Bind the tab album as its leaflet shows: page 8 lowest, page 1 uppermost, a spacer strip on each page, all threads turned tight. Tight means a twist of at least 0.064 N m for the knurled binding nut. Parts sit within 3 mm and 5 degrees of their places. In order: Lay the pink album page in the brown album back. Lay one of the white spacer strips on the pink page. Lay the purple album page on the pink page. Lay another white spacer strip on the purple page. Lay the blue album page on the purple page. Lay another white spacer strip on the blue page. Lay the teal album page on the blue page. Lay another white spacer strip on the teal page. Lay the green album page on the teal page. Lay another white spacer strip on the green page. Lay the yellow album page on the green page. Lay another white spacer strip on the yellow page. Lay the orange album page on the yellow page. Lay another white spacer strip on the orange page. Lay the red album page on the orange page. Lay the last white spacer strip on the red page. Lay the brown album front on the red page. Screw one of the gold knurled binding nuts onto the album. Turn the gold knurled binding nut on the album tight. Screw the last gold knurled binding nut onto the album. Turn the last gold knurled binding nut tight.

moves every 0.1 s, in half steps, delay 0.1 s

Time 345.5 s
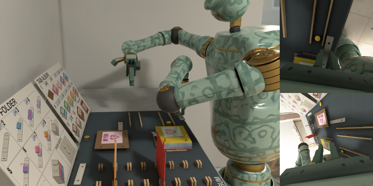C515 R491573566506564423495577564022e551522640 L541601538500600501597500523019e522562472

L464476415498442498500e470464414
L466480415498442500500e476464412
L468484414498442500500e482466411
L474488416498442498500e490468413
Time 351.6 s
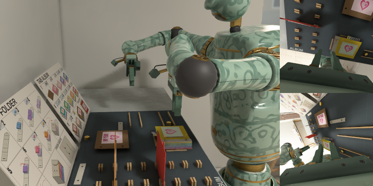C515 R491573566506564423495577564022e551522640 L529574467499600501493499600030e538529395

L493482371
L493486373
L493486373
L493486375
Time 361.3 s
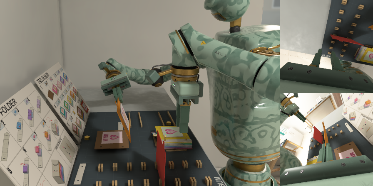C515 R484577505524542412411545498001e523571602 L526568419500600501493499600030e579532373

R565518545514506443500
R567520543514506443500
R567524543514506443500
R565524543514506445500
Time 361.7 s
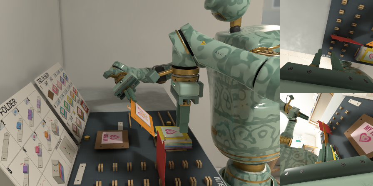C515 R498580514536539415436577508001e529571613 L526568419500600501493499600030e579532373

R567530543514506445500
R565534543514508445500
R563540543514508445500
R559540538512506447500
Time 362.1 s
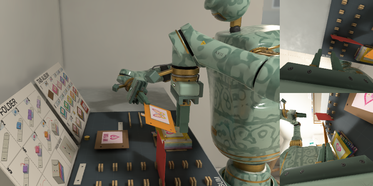C515 R511587523545531416472594520001e538571622 L526568419500600501493499600030e579532373

R546534529509504459500
R531522520506502472500
R515510511
R506504502502500496500
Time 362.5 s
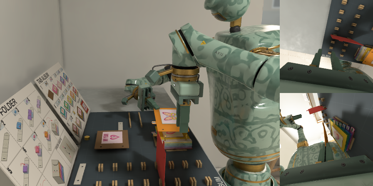C515 R520593528549523416498597526001e543572626 L526568419500600501493499600030e579532373

hold
hold
R503500488
R504504478
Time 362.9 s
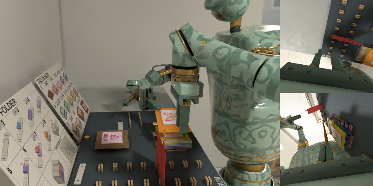C515 R520593528549524416499596526001e543572626 L526568419500600501493499600030e579532373

R504504476
R503504482
R503504490
R500506496
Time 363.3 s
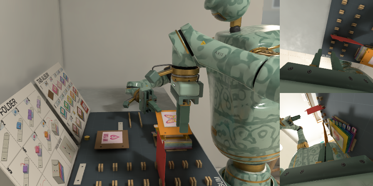C515 R521594524550524416498596526001e542574623 L526568419500600500493500600030e579532373

R500510500
R500516500
R500518498
R502518498
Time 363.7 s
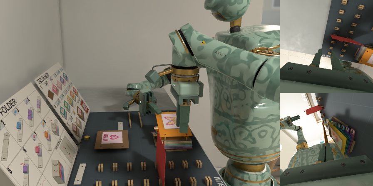C515 R521598523550523416499597526001e542575622 L526568419500600501493499600030e579532373

R502510500
hold
hold
R500504500
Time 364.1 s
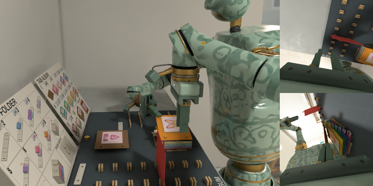C515 R521599523549523416499597526001e542576622 L526568419500600501493499600030e579532373

R500508500
hold
hold
hold
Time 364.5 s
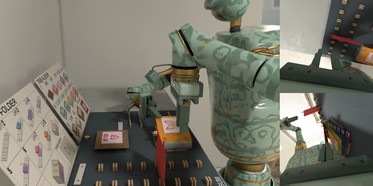C515 R521600523549524416499596526001e542576622 L526568419500600501493499600030e579532373

R500504502506506502529
R500510502510512505500
R500516504514516507500
R499518508516518507500
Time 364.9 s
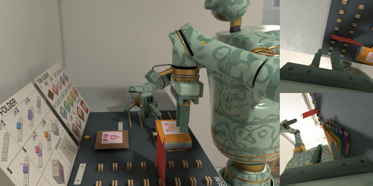C515 R521602524543530415498595532030e544575624 L526568419500600501493499600030e579532373

R499514518512512505500
R500506530506506502500
R497486542502500502500
R495466546502496504500
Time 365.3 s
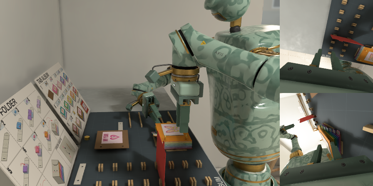C515 R520602531537536415497592538030e548571629 L526568419500600501493499600030e579532373

R481466537507484517500
R470480524514472529500
R463496513518464533500e442478470
R461506509520462535500
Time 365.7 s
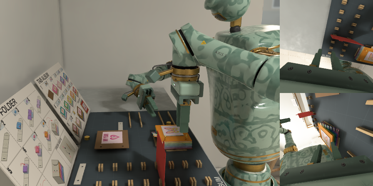C515 R514599536545552427471585543030e542566628 L526568419500600500493500600030e579532373

R461508507520464535500
R461508507520464535500
R459508507520464535500
R457506509520464535500
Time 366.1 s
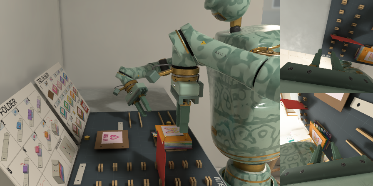C515 R506601537546571446443570543030e531562620 L526568419500600500493500600030e579532373

R457506509520464535500
R457506509517464537500
R455506509518464535500
R455506509520464535500
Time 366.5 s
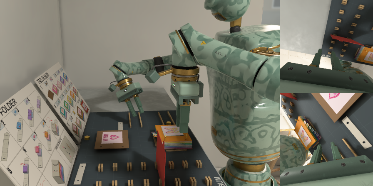C515 R496602539537587468417546531030e523558612 L526568419500600500493500600030e579532373

R455506507520464535500
R455504507518464535500
R451504507517466537500
R451510509517466537500
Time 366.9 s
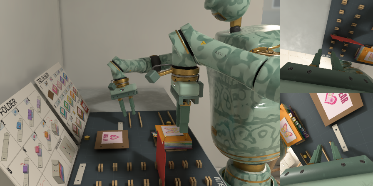C515 R486604541518598488403520511030e519556606 L526568419500600500493500600030e579532373

R457530507518468531500
R464548505514472527500
R478548502509484517500
R492534501503494508500
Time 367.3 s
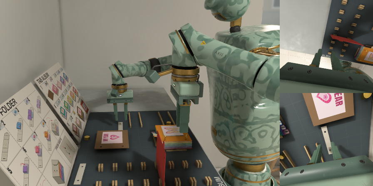C515 R479612542501600500400501493030e518561602 L526568419500600501493499600030e579532373

R500518500
hold
hold
hold
R502518500
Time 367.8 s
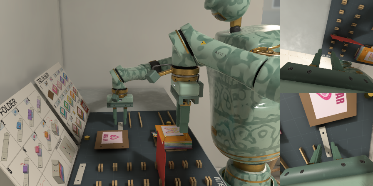C515 R478614542500600500400500493030e519563602 L526568419500600501493499600030e579532373

R502534500
R502526500
hold
hold
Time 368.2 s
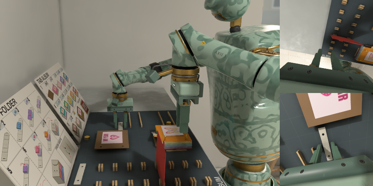C515 R479618542500600500400500493030e520565602 L526568419500600501493499600030e579532373

R500502500500500500470
hold
hold
hold
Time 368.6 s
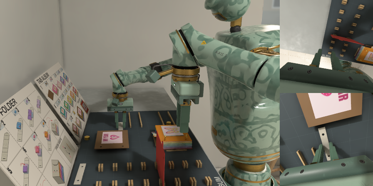C515 R479618542500600500400500492019e520565601 L526568419500600501493499600030e579532373

hold
hold
hold
R502472500500502500500
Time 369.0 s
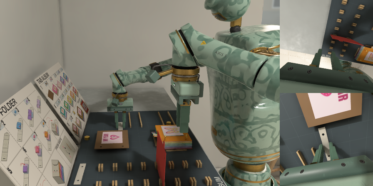C515 R479618542500600500400500493019e520565601 L526568419500600501493499600030e579532373

R508442495500506500500
R527430480500522500500
R549438465500538500500
R561458458500548498500
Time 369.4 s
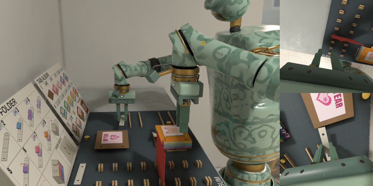C515 R484606538499600500400499508019e517557602 L526568419500600501493500600030e579532373

R563480456500552498500
R563492454500552498500e487486481
R563494454498552498500
R565494454498552498500
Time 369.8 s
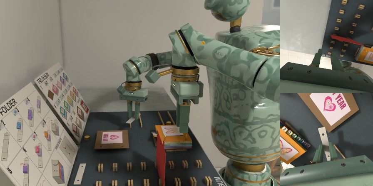C515 R497603528500600500410500544019e514552599 L526568419500600500493500600030e579532373

R563494454500552500500
R563494454500552500500
R561494454500552498500
R561494454500552498500
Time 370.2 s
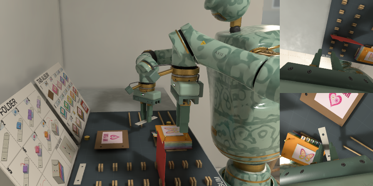C515 R510602519499600500433499574019e510547591 L526568419500600500493500600030e579532373

R563494454500552498500e487480451
R563494456500552500500e490482449
R563494456500552500500
R561494454500552500500
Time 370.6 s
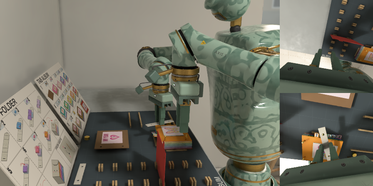C515 R525601508500600501470499595019e508542579 L526568419500600500493500600030e579532373

R557496456498548500500
R544504469498536500500
R527512482498522500500
R513510493500512498500
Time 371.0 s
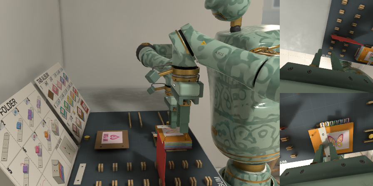C515 R532601502500600500492500600019e507538569 L526568419500600500493500600030e579532373

hold
R500500500500500500500
hold
hold
hold
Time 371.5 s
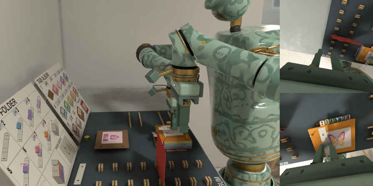C515 R533602501500600500493500600019e507538569 L526568419500600501493499600030e579532373

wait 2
R502500474
R504502450e504510450
R504504446
R503504460
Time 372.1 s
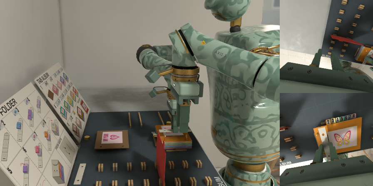C515 R533603492500600501493499600019e508540561 L526569419500600501493499600030e579532373

R502504478
R500506494
R500508500
R500510502
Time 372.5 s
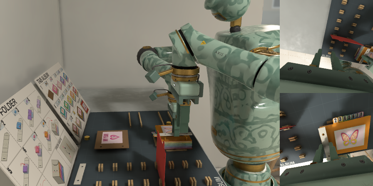C515 R533604491500600500493500600019e508541558 L526568419500600501493499600030e579532373

R502514500
R502516500
R500512500
hold
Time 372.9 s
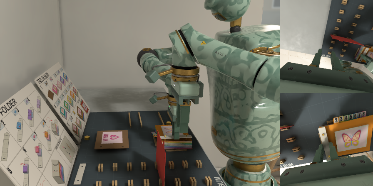C515 R533607491500600500493500600019e508543558 L526568419500600501493499600030e579532373

hold
hold
R500506500
R500510500
R502508502
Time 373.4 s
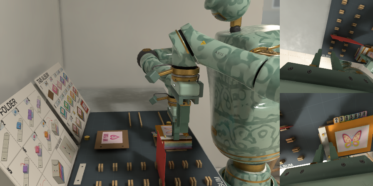C515 R533608491500600500493500600019e508544558 L526568419500600501493499600030e579532373

hold
R500500500
hold
R500500500500500500510
R502498500500500500505
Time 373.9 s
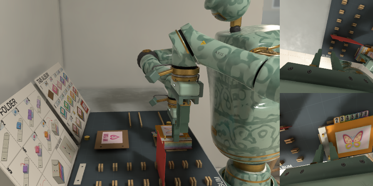C515 R533609491500600500493500600023e508544558 L526568419500600501493499600030e579532373

R502496500
R500494500
R500490500498498502500
R494468496494490506500
